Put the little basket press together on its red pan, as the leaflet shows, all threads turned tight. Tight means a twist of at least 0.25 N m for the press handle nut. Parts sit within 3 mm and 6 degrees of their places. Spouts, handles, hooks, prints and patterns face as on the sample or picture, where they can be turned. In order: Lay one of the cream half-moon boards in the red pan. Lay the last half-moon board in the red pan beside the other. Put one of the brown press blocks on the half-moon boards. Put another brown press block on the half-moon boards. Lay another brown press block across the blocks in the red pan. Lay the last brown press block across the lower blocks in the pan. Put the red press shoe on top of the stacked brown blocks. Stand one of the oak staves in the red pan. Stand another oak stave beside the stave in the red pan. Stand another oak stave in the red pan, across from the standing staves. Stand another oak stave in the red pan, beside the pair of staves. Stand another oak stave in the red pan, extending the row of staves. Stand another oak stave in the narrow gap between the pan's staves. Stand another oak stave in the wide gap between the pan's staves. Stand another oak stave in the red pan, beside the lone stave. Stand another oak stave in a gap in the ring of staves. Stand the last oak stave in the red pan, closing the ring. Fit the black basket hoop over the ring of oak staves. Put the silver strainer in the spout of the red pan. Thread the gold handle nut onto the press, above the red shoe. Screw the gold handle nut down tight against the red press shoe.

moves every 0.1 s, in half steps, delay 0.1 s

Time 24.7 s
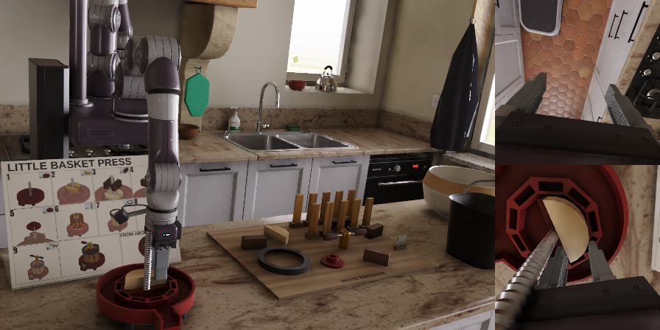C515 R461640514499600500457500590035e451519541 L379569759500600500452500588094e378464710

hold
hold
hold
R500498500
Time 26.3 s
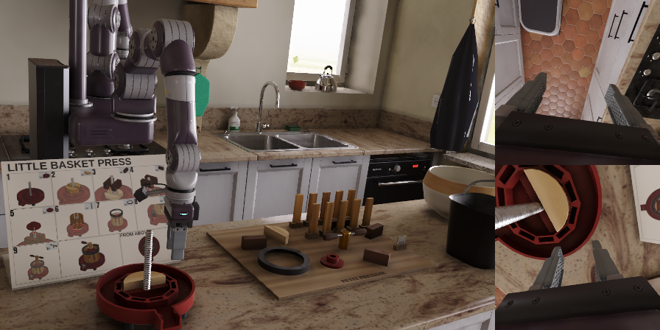C515 R471630524498600501470499595046e457509548 L379569759500600500452500588094e378464710

R573502585502534503500
R573502585502534503500
R572502584504534502500
R573502585504534502500
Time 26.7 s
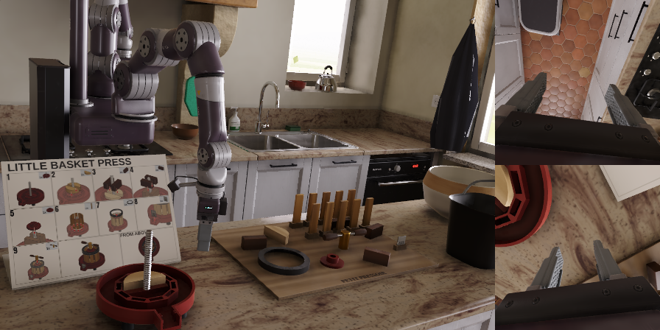C515 R486631541496600503494497600050e470508557 L379569759500600500452500588094e378464710

R573502585502534503500
R573502585502534503500
R573502585502534503500
R573502585502534503500
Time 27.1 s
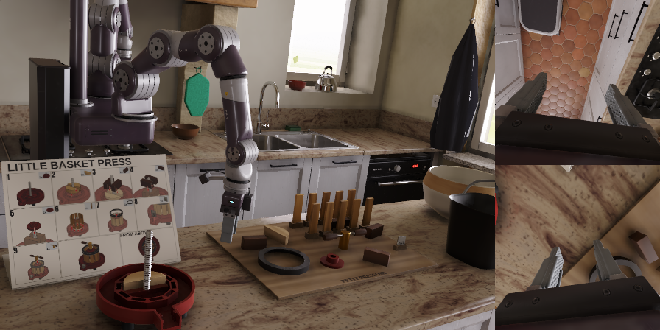C515 R502631559494600505518496598050e482509569 L379570759500600500452500588094e378464710

R573502585502534503500
R574502582502534503500
R574502582502534503500
R572502584502534503500
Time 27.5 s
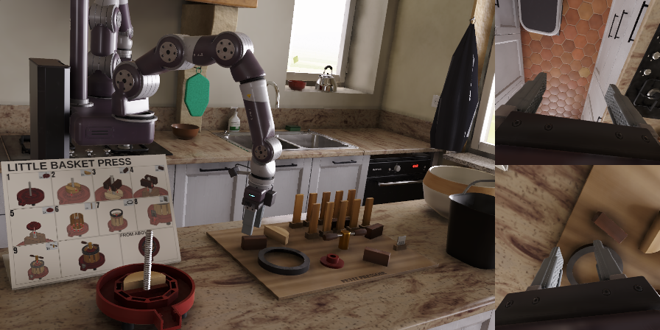C515 R517632576492599507542497591050e491512582 L379570759500600500452500588094e378464710

R573502585502534503500
R575502584501534504500
R575502584501534504500
R574500582502532503500
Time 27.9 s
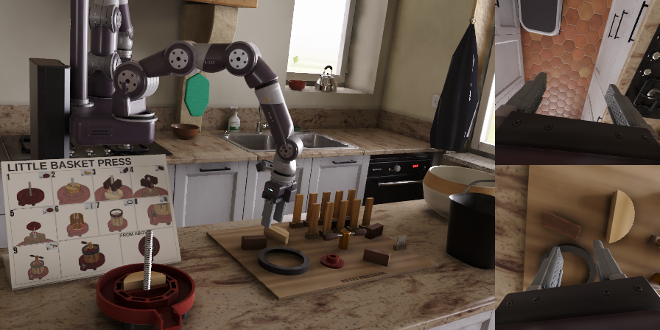C515 R532633593490599509562499578050e497518594 L379570759500600500452500588094e378464710

R567502577502530503500
R547512557501522502500
R525522534500514500500
R509516516
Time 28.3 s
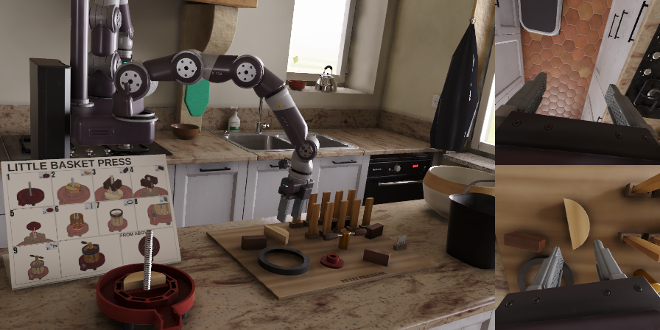C515 R544634607490599511576500565050e502526604 L379570760500600500452500588094e378464710

R501506504502502499500
hold
hold
R499498498
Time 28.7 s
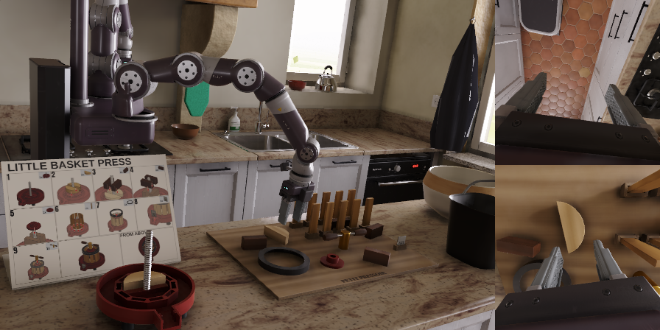C515 R545636609490599512577500564050e502529605 L379570759500600500452500588094e378464710

hold
hold
R498498497
hold
hold
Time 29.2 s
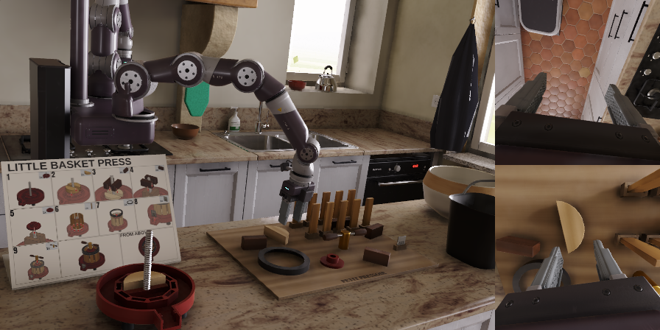C515 R545636608490599512577500564050e502529605 L379570760500600500452500588094e378464710

hold
R494514502
R490532503
R490544503
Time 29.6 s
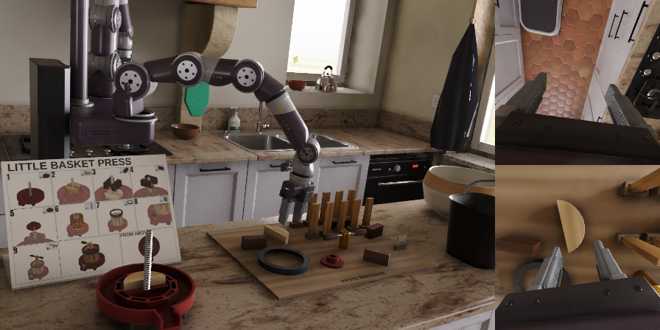C515 R545637608490599512577500564050e502530605 L379570759500600500452500588094e378464710

R492544503
R492536503
R495526504
R496514501
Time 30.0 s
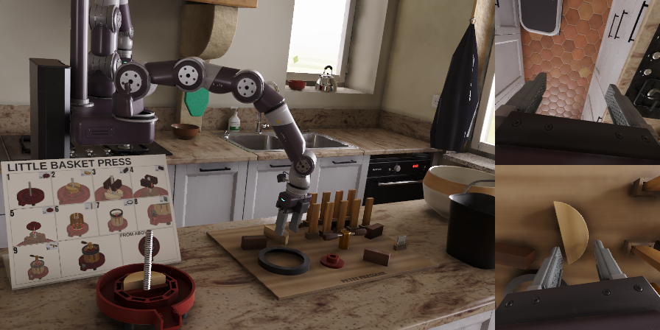C515 R543646609490599512577500564050e503537605 L379570759500600500452500588094e378464710

R498502501
hold
R497498500500500500460
R497498500500500500460
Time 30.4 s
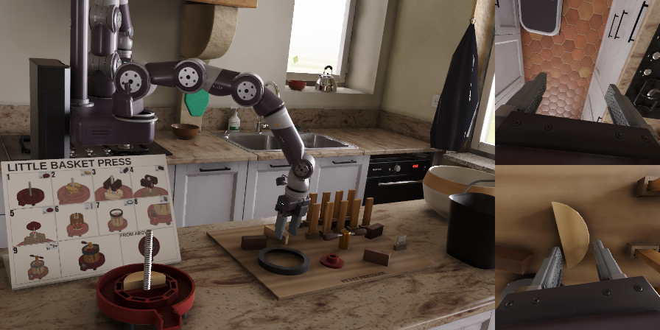C515 R543648609490599512577500564050e503539605 L379570759500600500452500588094e378464710

R497498500500500500461
hold
R497494500
R498476497500502500500
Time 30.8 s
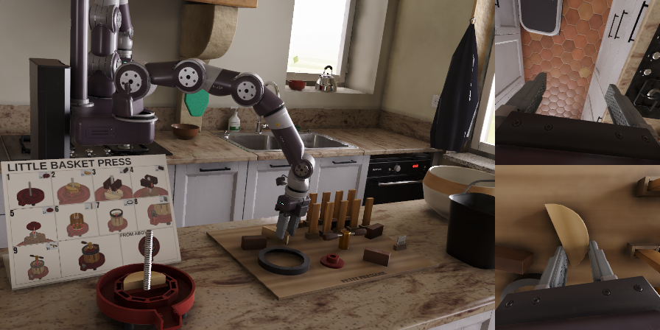C515 R543648609490599512577500564036e503539605 L379570759500600500452500588094e378464710

R493458488500504500500
R477448459500512500500
R462448429500520500500
R454452412498526501500
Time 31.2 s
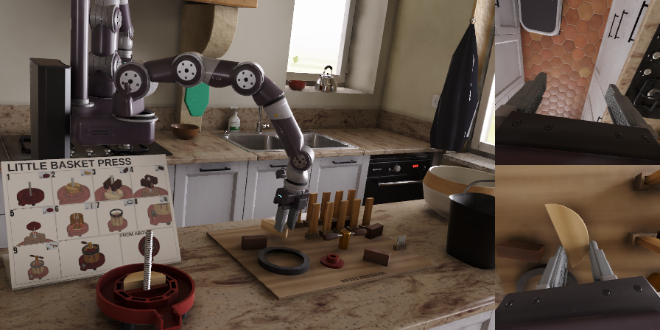C515 R540640604491599513580499559036e502531603 L379570760500600500452500588094e378464710

R448458407497530500500
R445462406497532500500
R442466406496532501500e472450436 Le500502500
R442470406496532501500
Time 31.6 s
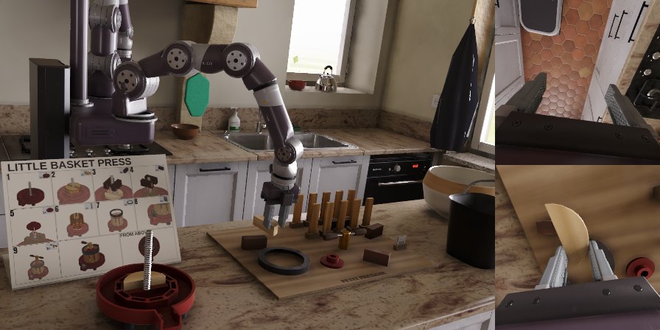C515 R530632585495599513591499541036e496519590 L379570759500600500452500588094e378464710

R441474404496532501500
R440478405497534500500
R437480405496536498500
R435480406496536498500
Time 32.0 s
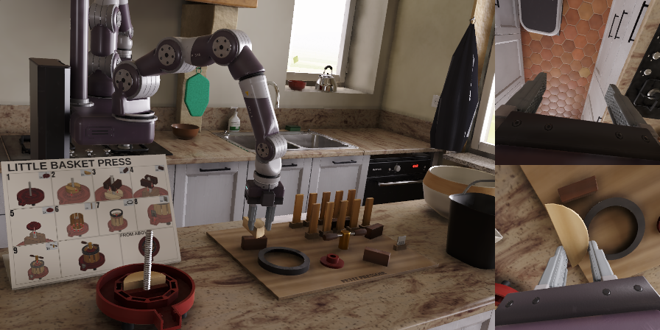C515 R519627565499599512598499518036e489511577 L379570759500600500452500588094e378464710

R435480406496534498500
R436482408496534498500
R435484409497536500500
R435486409497536500500
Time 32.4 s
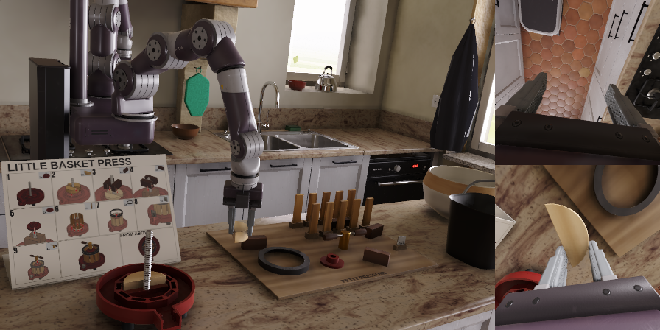C515 R506624546503599510600497494036e478506565 L379569759500600500452500588094e378464710

R435488406498536497500
R434488407498536497500
R434488407498536497500
R434488407499534498500
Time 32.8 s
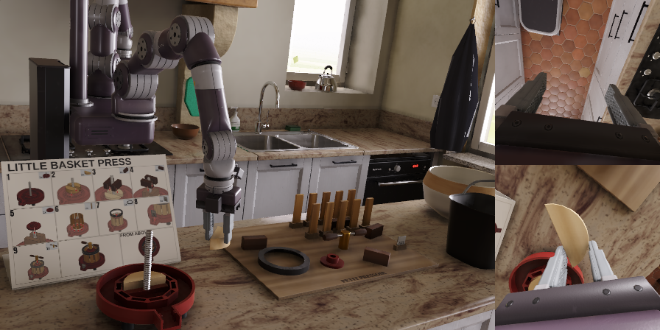C515 R492621527508599508595495469036e467506554 L379569759500600500452500588094e378464710

R434490407500536497500
R435492409502536496500
R435492409501536494500
R435494409502536496500
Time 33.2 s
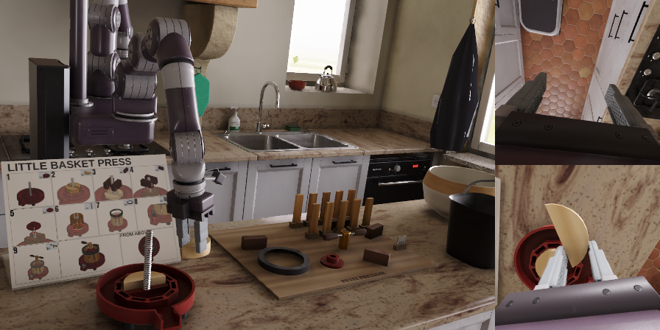C515 R479620507512599507584494446036e455508545 L379569759500600500452500588094e378464710

R434496412504536495500
R432508426505536496500
R432522446506536501500
R436544480506536505500
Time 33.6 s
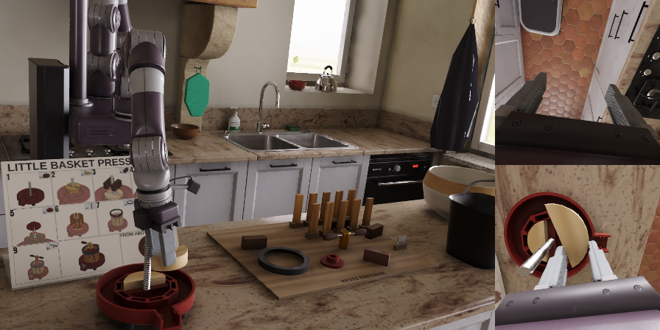C515 R465621490517598507567494426036e444516538 L379569759500600500452500588094e378464710

R443560510506532508500
R463560525505520506500
R481546522502510503500
R494524512
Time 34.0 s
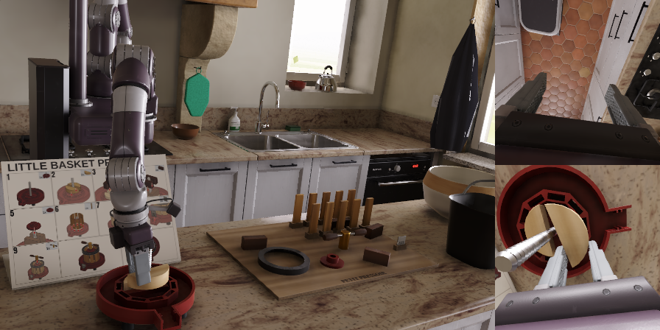C515 R455632491514599508552500415036e438524534 L379569759500600500452500588094e378464710

R499508506
hold
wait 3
R501496504
R502496506
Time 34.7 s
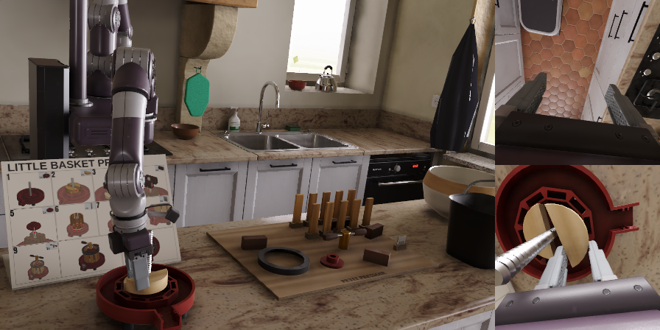C515 R454634492514599508551500414036e438526534 L379569759500600500452500588094e378464710

hold
hold
hold
R499498506501506502500
R497500510501514502500
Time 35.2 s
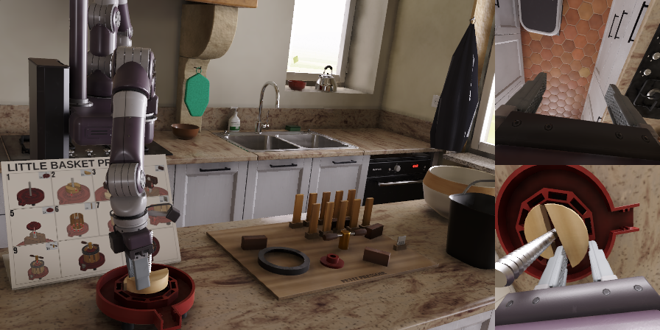C515 R455634492514599508551500414036e438526534 L379569759500600500452500588094e378464710

R498502511500516500500
R498502511500514500500
R497502510500514500500
R497502510500512500500
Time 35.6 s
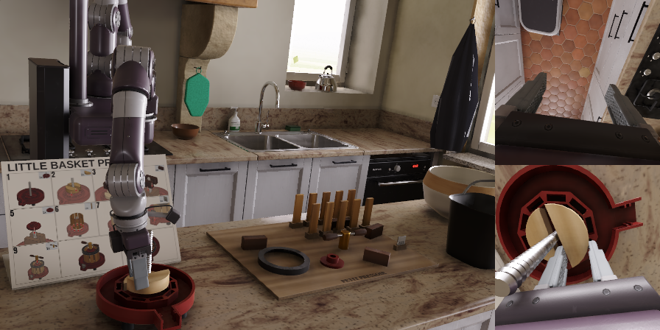C515 R454635494514599507543500410036e438525534 L379569759500600500452500588094e378464710

R498504507500508500500
R499502506500506500500
hold
R501498502
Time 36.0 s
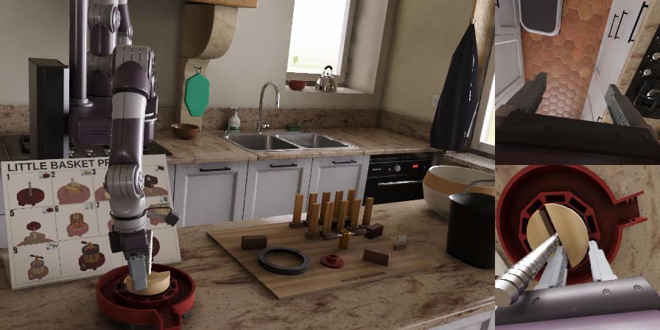C515 R454636495514599506536501407036e438525534 L379569759500600500452500588094e378464710

hold
hold
R500500503497500500500
R500504503
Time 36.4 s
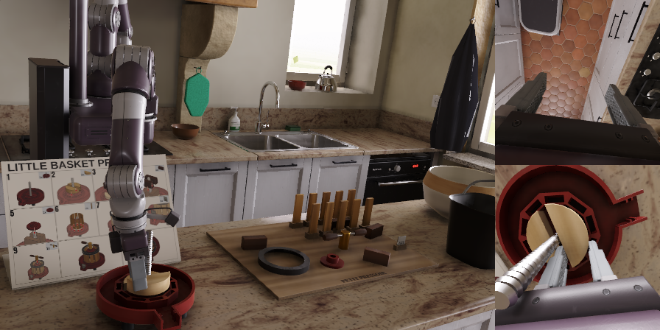C515 R454636495515599506536501407036e438525534 L379569759500600500452500588094e378464710

R500510503497498500500
R500514503
R500516503498500501500
R500514503
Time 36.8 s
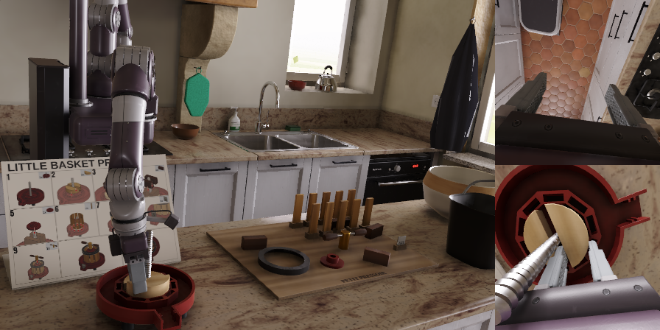C515 R454638495515599505537499407036e438526534 L379569759500600500452500588094e378464710

R500508503
R501502502
hold
hold
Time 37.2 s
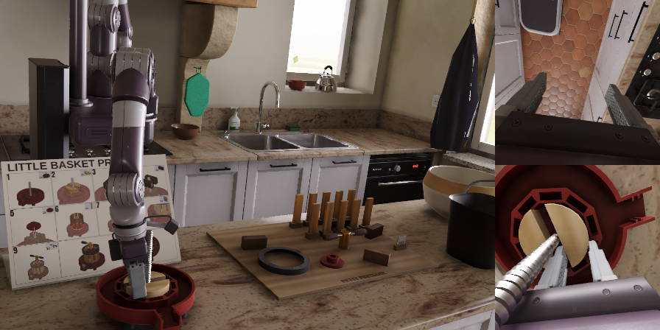C515 R454641494514599504536499407036e438528534 L379569759500600500452500588094e378464710

R500496503500500500510
R500498503500500500508
hold
hold
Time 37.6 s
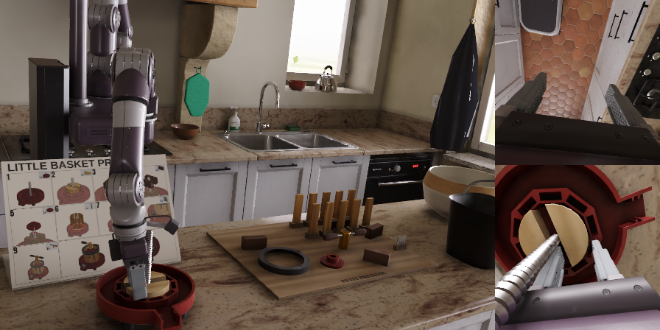C515 R454641494514599504536499407044e438529534 L379569759500600500452500588094e378464710

R500494503
R497476502
R494454502500498500500
R486430505499492498500
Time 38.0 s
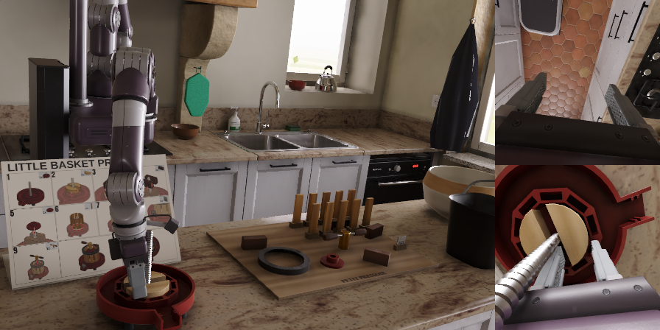C515 R453639494514599504536499407044e438527534 L379569759500600500452500588094e378464710

R480412510500484497500
R478396517500474497500
R483388525500466497540
R504396539500462500540
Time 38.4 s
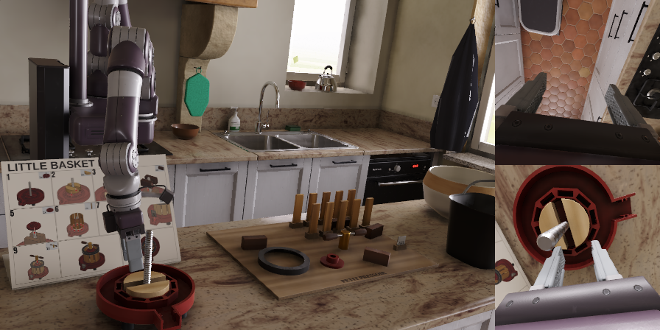C515 R450622496515599505546498411044e434512537 L379569759500600500452500588094e378464710

R528412554502460503526
R551446572504460505500
R566482586502460503500
R574510592502462503500
